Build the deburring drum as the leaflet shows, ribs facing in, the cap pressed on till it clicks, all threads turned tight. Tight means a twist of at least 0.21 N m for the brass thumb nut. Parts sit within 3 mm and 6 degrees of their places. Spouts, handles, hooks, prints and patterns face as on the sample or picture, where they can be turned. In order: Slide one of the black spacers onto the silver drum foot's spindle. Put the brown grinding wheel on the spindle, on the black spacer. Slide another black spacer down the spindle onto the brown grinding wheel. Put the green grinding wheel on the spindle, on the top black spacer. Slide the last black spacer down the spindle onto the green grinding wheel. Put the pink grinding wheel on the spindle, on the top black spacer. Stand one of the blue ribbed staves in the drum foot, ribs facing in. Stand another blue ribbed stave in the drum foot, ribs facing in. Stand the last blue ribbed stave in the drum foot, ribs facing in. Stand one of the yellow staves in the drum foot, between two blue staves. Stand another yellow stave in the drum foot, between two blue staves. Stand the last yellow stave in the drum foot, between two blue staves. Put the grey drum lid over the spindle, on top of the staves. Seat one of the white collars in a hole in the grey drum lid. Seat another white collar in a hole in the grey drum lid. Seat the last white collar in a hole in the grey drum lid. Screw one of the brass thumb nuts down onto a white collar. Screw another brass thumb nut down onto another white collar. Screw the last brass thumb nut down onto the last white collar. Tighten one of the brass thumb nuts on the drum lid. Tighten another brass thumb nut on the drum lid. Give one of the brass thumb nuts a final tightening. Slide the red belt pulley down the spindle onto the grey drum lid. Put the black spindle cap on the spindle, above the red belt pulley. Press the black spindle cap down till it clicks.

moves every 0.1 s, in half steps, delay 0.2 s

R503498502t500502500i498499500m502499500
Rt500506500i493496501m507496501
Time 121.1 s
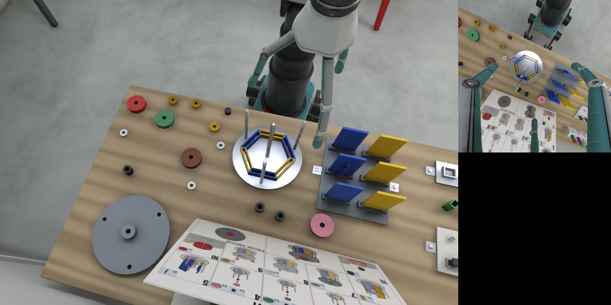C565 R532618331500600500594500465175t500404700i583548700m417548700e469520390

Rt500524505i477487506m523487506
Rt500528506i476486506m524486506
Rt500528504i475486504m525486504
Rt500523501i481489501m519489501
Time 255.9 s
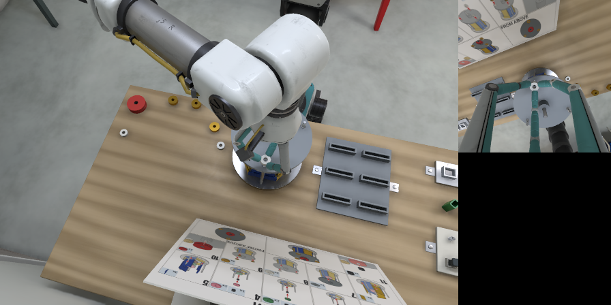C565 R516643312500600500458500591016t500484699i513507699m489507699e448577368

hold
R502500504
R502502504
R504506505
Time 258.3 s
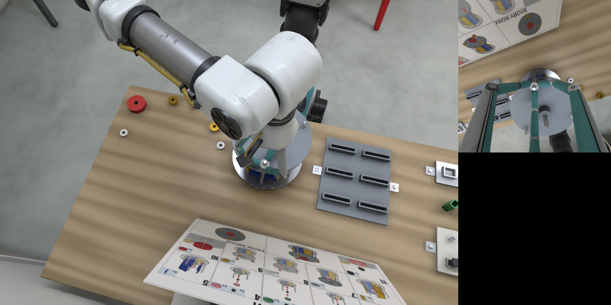C565 R516650312500600500458500591016t500484699i513507699m489506699e447580368

hold
R503496502t500502499i498499499m502499499
R503492502t500499500i501500500m499500500
R503488502t500499500i501501500m499500500
R502476501t500498500i502501500m499501500
R498462503t500498500i502501500m498501500
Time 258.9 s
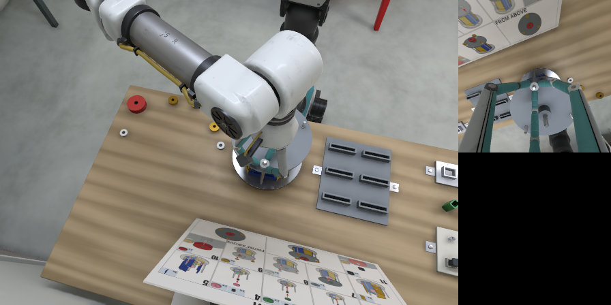C565 R516649312500600500458500591018t500483699i514508699m488507700e447580368

R480448510t500496500i503502500m496502500
R456444520t500492500i507504500m491505500
R418456535t500494500m492505500
R386474548
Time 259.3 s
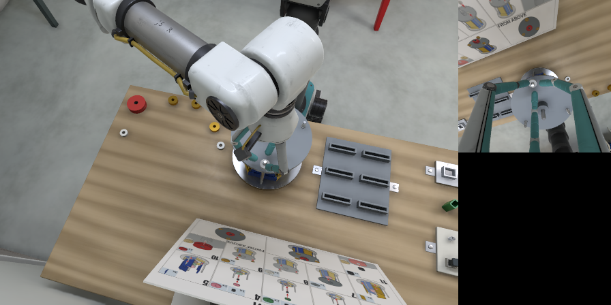C565 R515643313500600500458500591026t500479699i517510699m485509700e447578369

R363492556m498501500
R352502561
R351520563
R351538563
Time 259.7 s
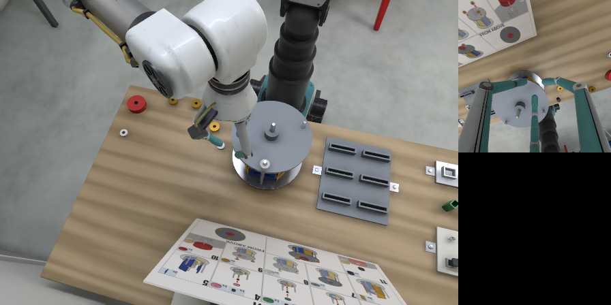C565 R496639320501600500458501591038t500474699i522512699m478513700e435576380

R351558563e419532622
R351570563
R351578563
R354582562
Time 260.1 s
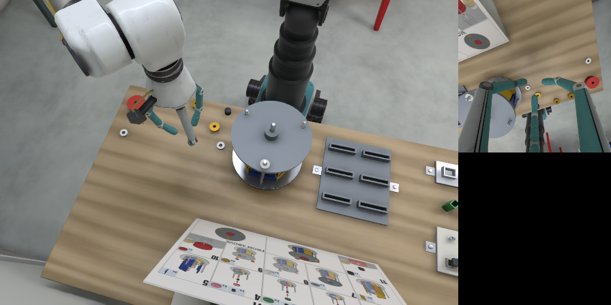C565 R472646330501600500458501591038t500474699i522513699m478513700e420581398

R352582561
R355582561
R361578560
R373574553
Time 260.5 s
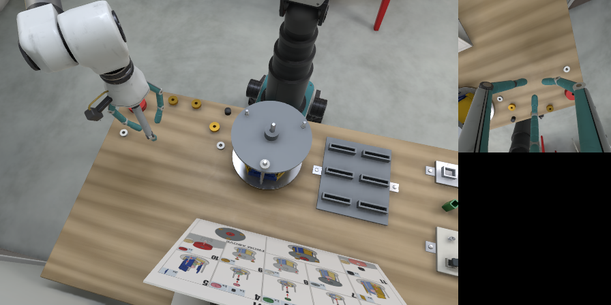C565 R447659340501600500457500591038t500474699i522513699m478513700e410587418

R404558541
R437540529
R469520515
hold
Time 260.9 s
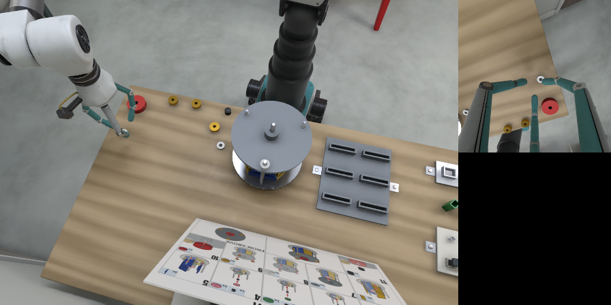C565 R427671348501600500458500591038t500474699i522513699m478513700e407592433

R499500502
hold
hold
R503514500t500504500i496498500m505497500e501500496
R504530498e501504496
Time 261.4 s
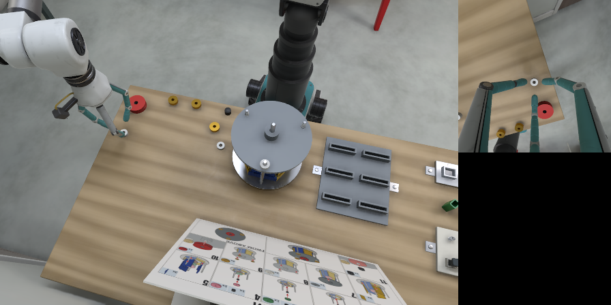C565 R425673349500600500457500591038t500474699i522513699m478513700e407593436

R504544498t500504500i496498500m504497500
R504546501t500504500i496498500m504497500
R504536501t500504500i496498500m505497500
R503522502t500504500i496498500m505498500
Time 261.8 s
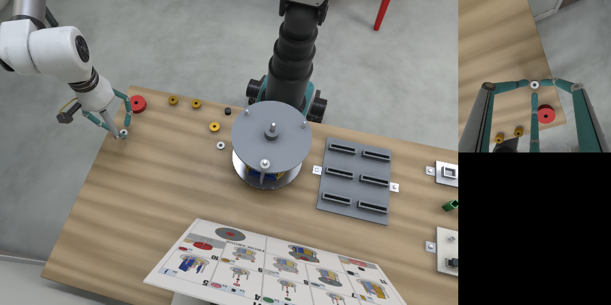C565 R425678349500600500458500591028t500479699i518510699m483510700e407593435

Rt500504500i496498500m505498500
R502504501t500504500i496498500m504498500
Rt500499500i501500500m500499500
Rt500503499i495497498m505497498
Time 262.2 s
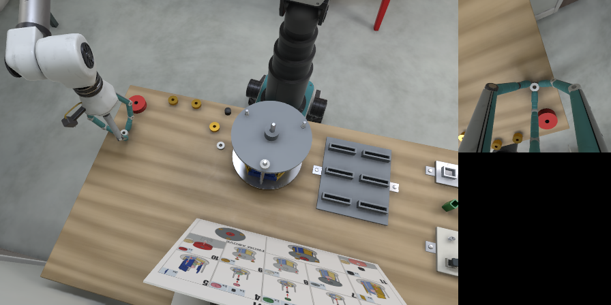C565 R425681349500600500458500591018t500484699i514508699m487508700e407594435

Rt500505498i494497498m507496498
hold
Rt500504499i495497499
hold
hold
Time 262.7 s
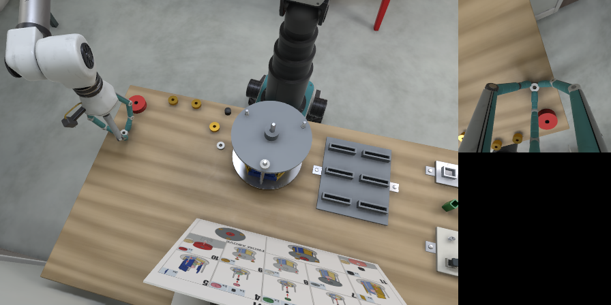C565 R425682349500600500458500591017t500485699i513508699m488507699e407594435

R502496501
R502488501
R502478501
R504468501
R514450501
R530434499
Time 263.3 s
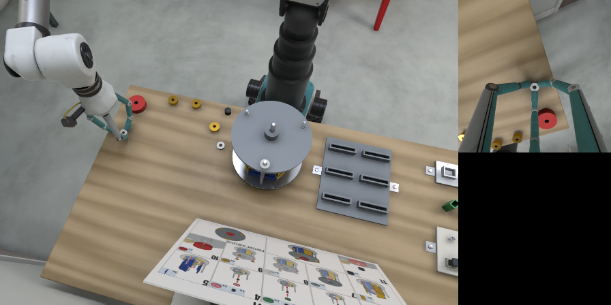C565 R425681349500600500458500591017t500485699i513507699m488507699e407594435

R564418497
R601410494
R635410491e510470445
R651408488
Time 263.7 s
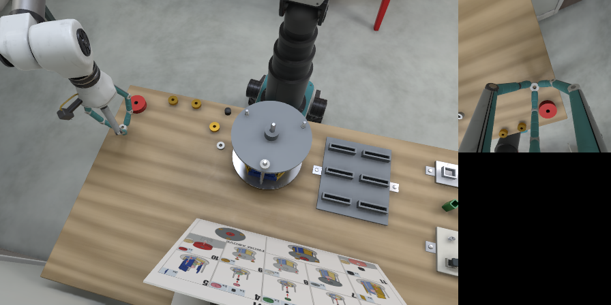C565 R428672348500600500458500591017t500485699i513507699m488507699e407592435

R660410490
R665410491
R666410492
R666410489e543456393
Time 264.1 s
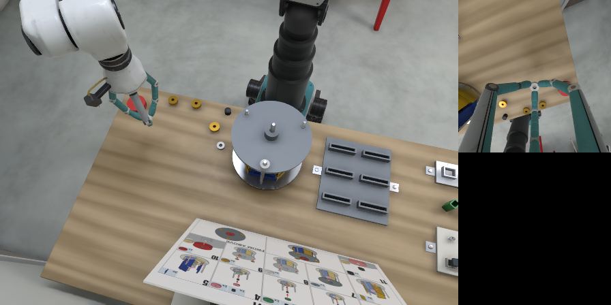C565 R451657346500600500458500591017t500485699i513507699m488507699e409587425

R667418490e555450387
R666428492
R663458492
R652488491
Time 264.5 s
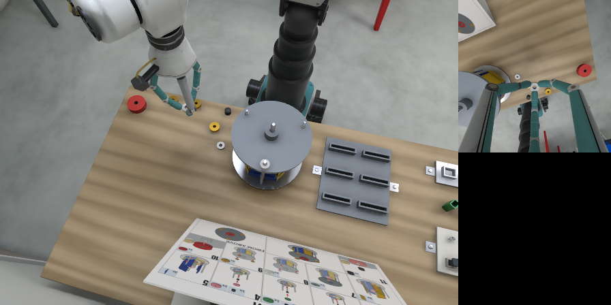C565 R477643345500600500458500591017t500485699i513507699m488507699e415580407

R622518495
R588530494
R550526499
hold
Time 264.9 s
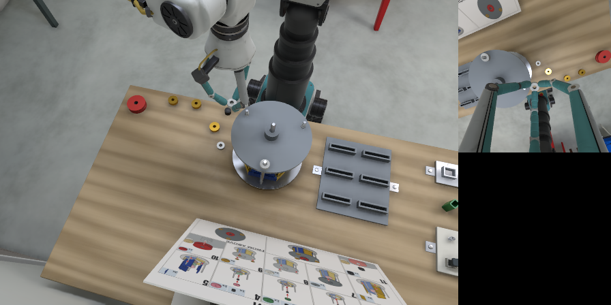C565 R502639343500600500457500590017t500485699i513507699m488507699e427575389

hold
R503500502
hold
hold
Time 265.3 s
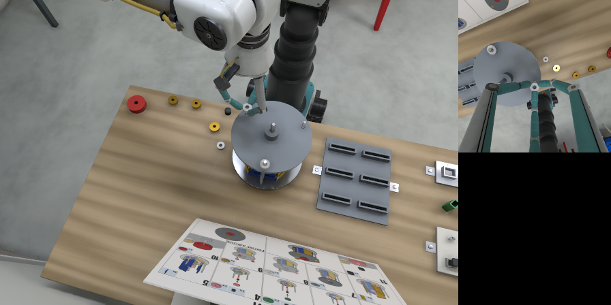C565 R508643343500600500458500591017t500485699i513507699m488507699e430577385

R502500501
R503504502t500503499i494498498
R502508504
R502510504
R503510502
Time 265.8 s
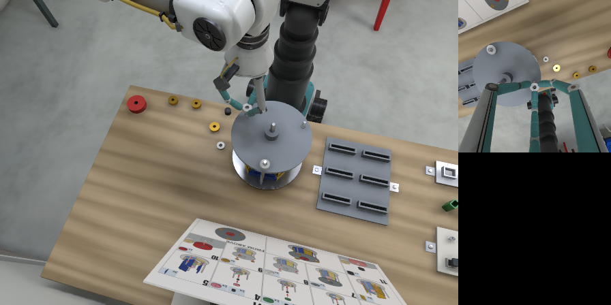C565 R508643343500600500458500591017t500485699i513508699m488507699e430577385

R503510502
R504512501
R502514501
R502514501
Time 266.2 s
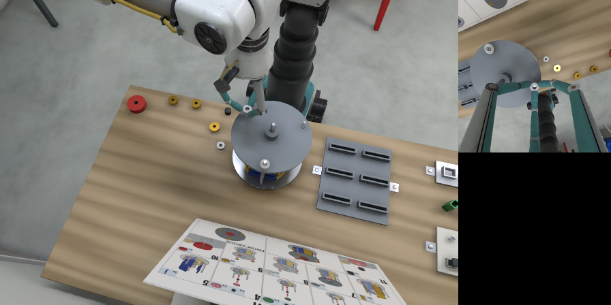C565 R508645343500600500458500591017t500485699i513508699m488507699e430578385

R502514501
R503512502
R504512501
R504512501
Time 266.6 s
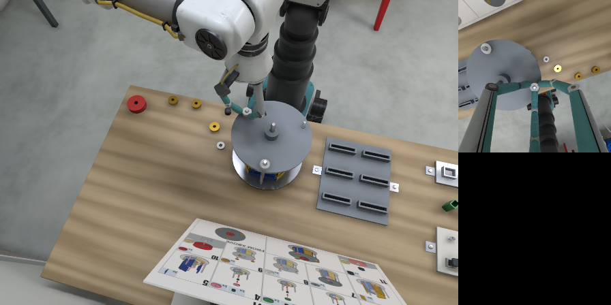C565 R508648343500600500457500591017t500485699i513508699m488507699e430580385

R503510500
hold
R502498501
hold
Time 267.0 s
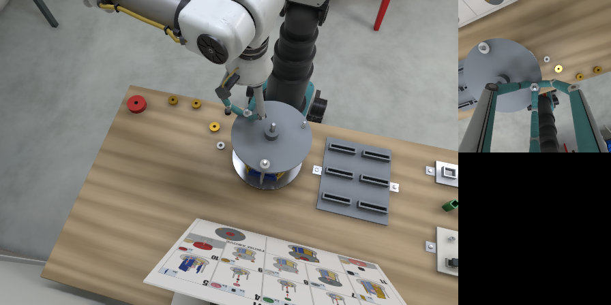C565 R508650343500600500457500591016t500485699i513508699m488507699e430581384

hold
hold
hold
hold
Ri496498498m505497498
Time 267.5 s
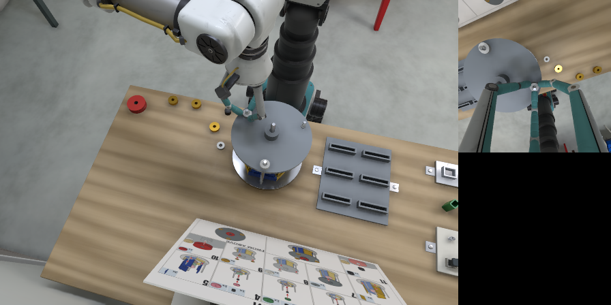C565 R508649343500600500458500591017t500485699i513508699m488507699e430581384

R502496501t500501500i499499500m502499500
R502492501t500499500i501500500m499500500
R502486501t500499500i501501500m499501500
R502474501t500498500i501501500m498501500
R497460498500502500500t500497500i502502500m498501500
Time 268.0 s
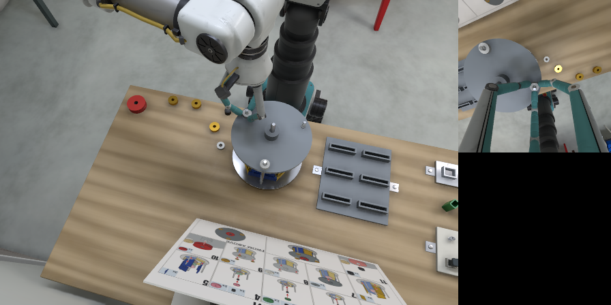C565 R508649343500600500458500591018t500484699i514508699m487507700e430580385

R476442492500510500500t500495500i504503500m494503500
R449438485500518500500t500493500i507504500m492505500
R424476479500528500500
R413530477502532501500
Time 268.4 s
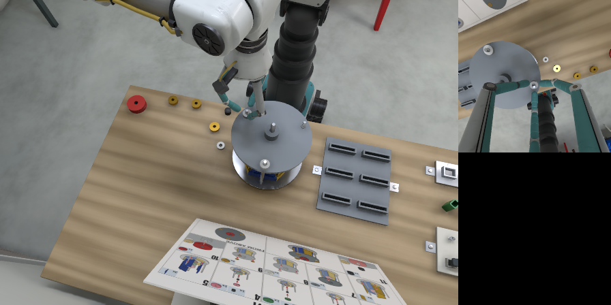C565 R507644343500600500459500591026t500480699i516510699m484509700e429578385

R428592480502526501500t500499500
R453628486502518501500i501500500
R480644493499508502500e485566514
R496640499e493560507
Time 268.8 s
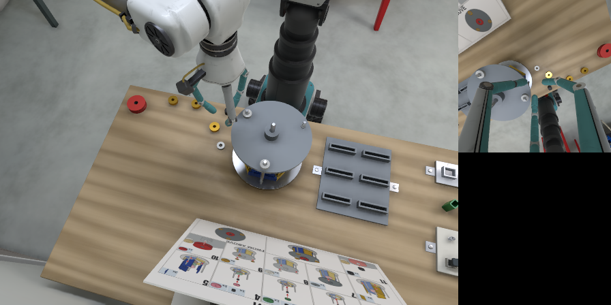C565 R494645339501600501473500596038t500475699i522513699m478513700e424580392

R502610501
R503576502
R503540502
hold
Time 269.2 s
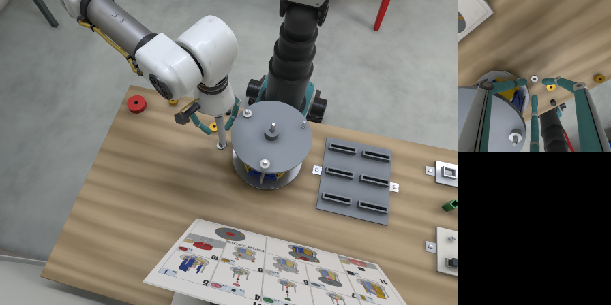C565 R491668338500600501477499597039t500474699i522513699m478513700e422590393

hold
hold
hold
R502514501t500504500i496498500m505497500
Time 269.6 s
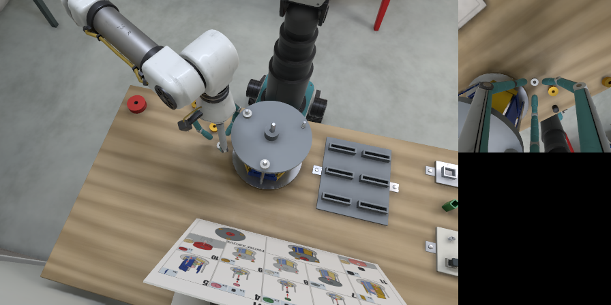C565 R491673338500600500477500597039t500474699i522513699m478513700e422592393

R503530500
R502544501t500504500i496498500m505497500
R503546500t500504500i496498500m505497500
R502536501t500504500i496498500m505497500
R502524501t500504500i496498500m505497500
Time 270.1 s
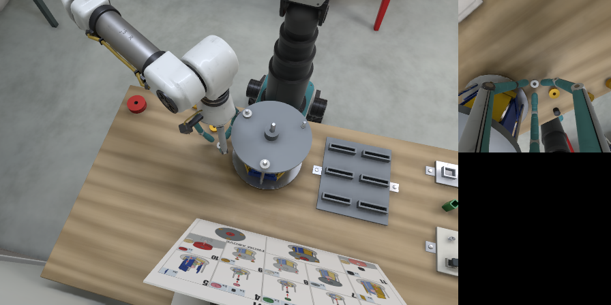C565 R491677338500600500477500597029t500479699i518511699m483510700e422594393

Rt500504500i496498500m505497499
Rt500504500i496498500m504497500
Rt500500501i501500500m504497500
Rt500503499i496497499m504498499
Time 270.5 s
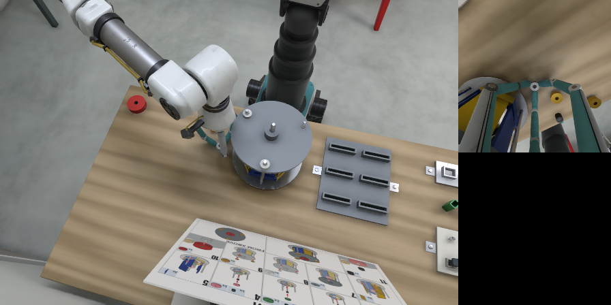C565 R491681338500600500477500597019t500484699i514508699m488507699e423597393

Rt500504498i494496498m506497498
Rt500505498i492495498m506496498
Ri493496498
hold
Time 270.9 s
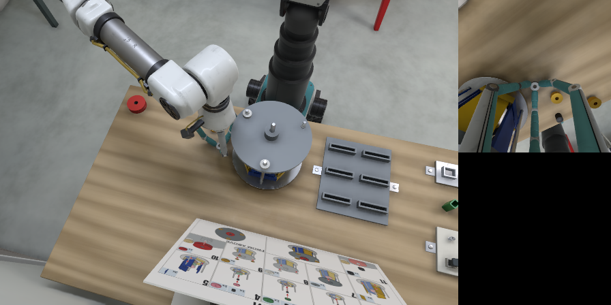C565 R491682338500600500477500597016t500485699i514508699m489507699e423597393

hold
R503496500
R503488500
R503472500
R503454502
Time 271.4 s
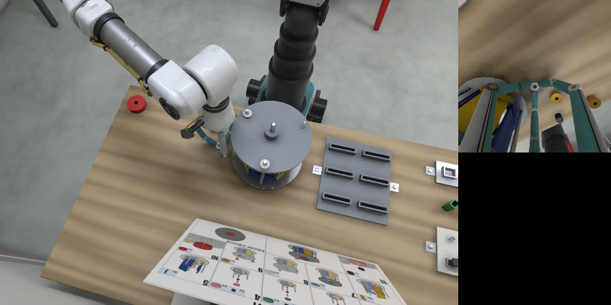C565 R491682338500600500477500597016t500485699i513508699m489506699e423597393

R503420502m507498498
R503390502
R503364500e496436505
R507350500e502428501
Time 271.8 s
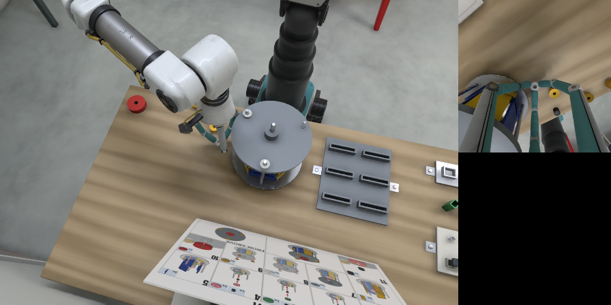C565 R491674338500600500477500597016t500485699i513508699m489507699e422594393

R530346499e516424485
R558350498
R600370495
R633398493
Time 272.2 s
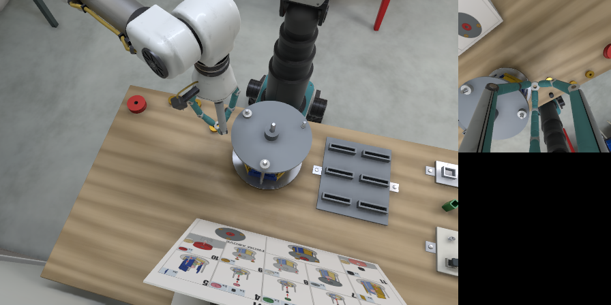C565 R493650338500600500477500597016t500485699i514508699m489507699e423583393

R657436490
R666472489
R662512491
R648538493e599504424
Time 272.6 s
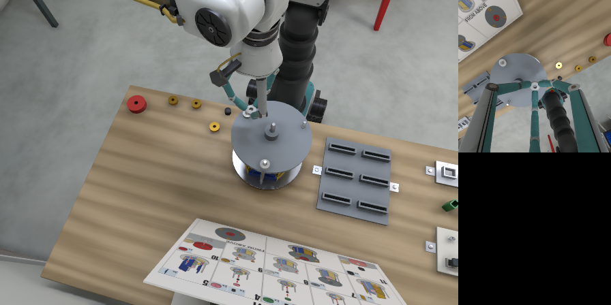C565 R513635336500600500477500597016t500485699i514508699m489507699e435573381

R615550494
R578546497
R543530499
hold
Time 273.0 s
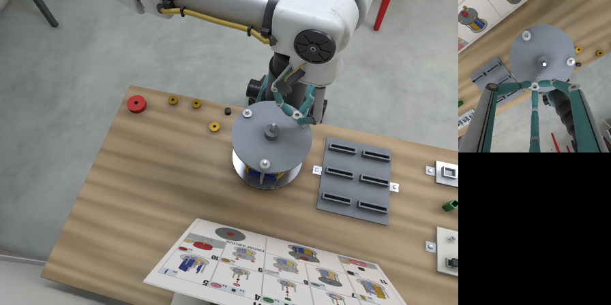C565 R536640335499600500477499597016t500485699i514508699m489507699e452572367

hold
hold
hold
hold
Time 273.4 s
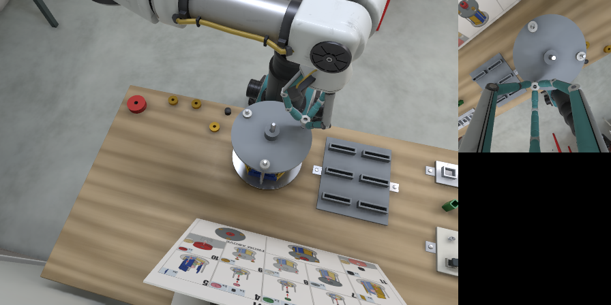C565 R539643335500600500477500597016t500485699i514508699m489507699e456574364

R503500502
R505504504
R506508505
R505510504
R503510502
R503512502
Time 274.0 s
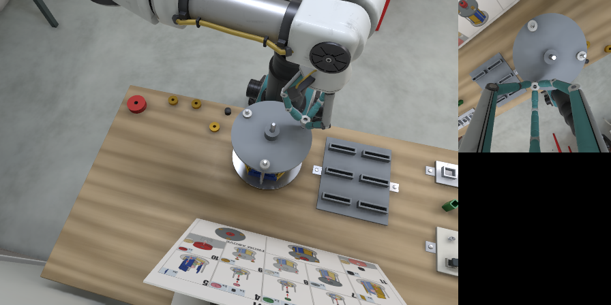C565 R539644335500600500477500597016t500485699i514508699m489507699e456574364

R503512502
R503514502
R502514501
R502514501
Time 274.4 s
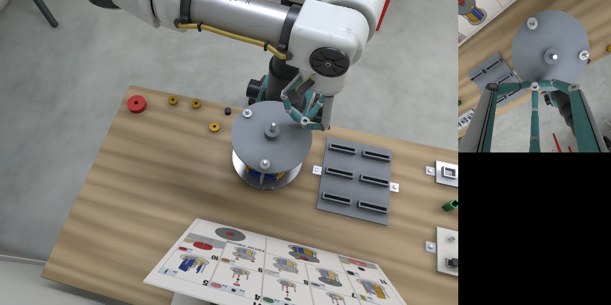C565 R539646335500600500477500597016t500485699i514508699m489507699e456575364

R503514500
R503514500
R504512501
Rt500503500m506496498
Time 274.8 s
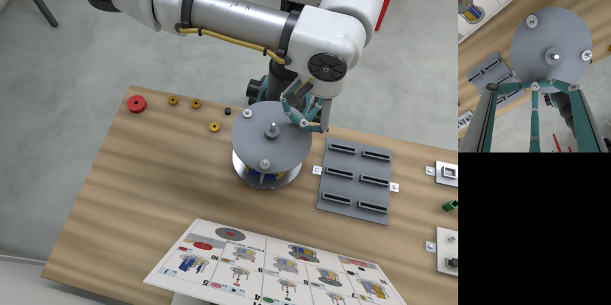C565 R539648335500600500477500597016t500485699i514508699m489507699e456577364

hold
R502498501
hold
hold
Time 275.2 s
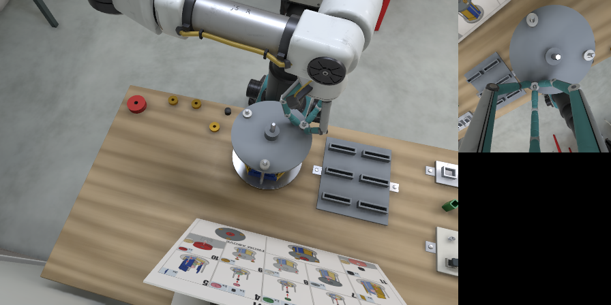C565 R539649335500600500477500597016t500485699i514508699m489507699e456577364

hold
hold
hold
Rt500502499i496498499m503499499
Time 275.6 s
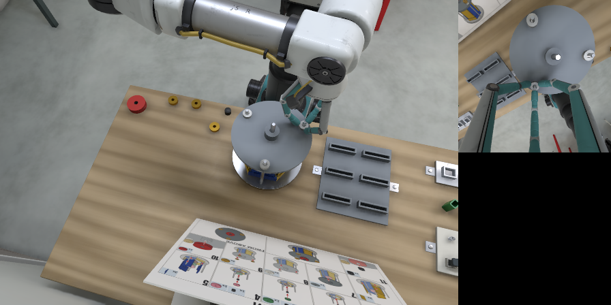C565 R539649335500600500477500597016t500485700i514508699m489506699e456577364

R503496502t500501500i499500500m501500500
R503492502t500499500i501500500m499500500
R503488502t500498500i501501500m499501500
R502474501t500498500i502501500m498501500
R498458503500496500500t500497500i502501500m498501500
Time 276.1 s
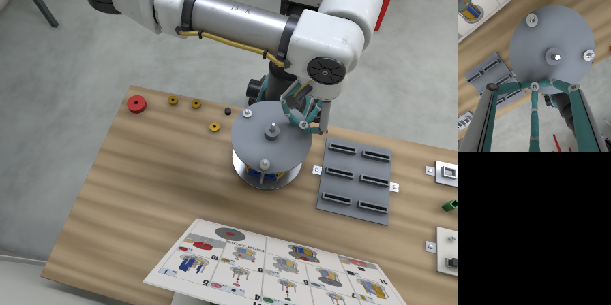C565 R539649335500600500477500597018t500484700i514508700m488507700e456577364

R478436514500482500500t500493500i507504500m492505500
R453426528500462500500t500489500i510506500m489507500
R413438548500434500500i507504500m491505500
R380464567500408500500
